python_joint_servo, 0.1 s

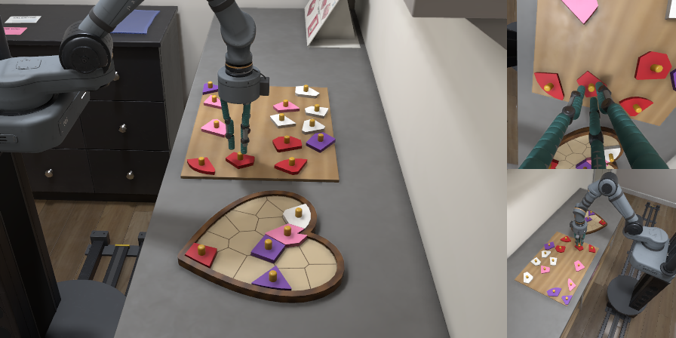R joints -14 2 35 117 -8 32 33, 537 108 861, 0 0 -100, 49 87 0, 27. Torso joints 756. Base. Camera 651 -1121 1622, -5 83 -56, 100 6 0
arm.servo_j([-0.241, 0.027, 0.617, 2.046, -0.144, 0.561, 0.578])
arm.gripper.move(0.027)
torso.move(0.756)
base.move(0.000, 0.000, 0.000)

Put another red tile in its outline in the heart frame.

arm.servo_j([-0.235, 0.030, 0.648, 2.050, -0.114, 0.517, 0.572])
